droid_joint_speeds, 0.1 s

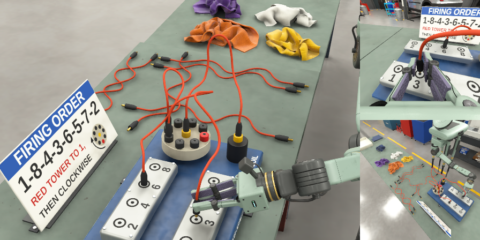R joints -104 67 39 58 91 65 50, 479 744 131, 87 33 -36, 35 -94 -1, 16. Torso joints 620. Base. Camera 174 1500 911, 35 -75 -57, -90 -43 0

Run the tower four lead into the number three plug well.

[0.00, -0.04, 0.01, -0.02, 0.00, -0.02, 0.05, 1.00, 0.000, 0.000, 0.000, 0.00]
